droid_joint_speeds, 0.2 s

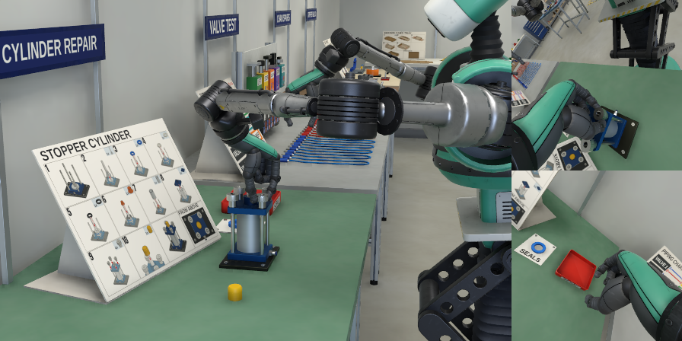R joints 55 78 -29 128 71 -85 43, 447 -288 230, 0 0 -100, 100 -1 0, 23, tips 15 20 124, 15 73 125, 6 44 75, -10 40 66, -22 39 60. L joints 104 42 -101 84 133 -85 -90, 463 128 145, 1 1 -100, 62 78 1, 9, tips 14 -30 124, 16 -64 125, 6 -43 73, -10 -40 65, -21 -39 59. Torso joints 270. Base. Camera 178 1563 525, 20 -96 -22, -98 -20 0

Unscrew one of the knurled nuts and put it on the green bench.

[0.01, 0.00, 0.01, -0.01, 0.01, -0.01, -0.01, 0.76, 0.000, 0.000, 0.000, 0.000, 0.000, 0.000, 0.000, 0.000, 0.000, 0.000, 0.000, 0.000, 0.000, 0.000, 0.000, 0.31, 0.75, -0.29, 0.98, -0.37, 1.45, 2.06, 1.00, 0.002, -0.025, -0.011, 0.006, 0.027, -0.011, 0.000, -0.001, -0.005, 0.000, -0.002, -0.006, 0.005, 0.000, -0.001, -0.005, 0.000, 0.000, 0.00]
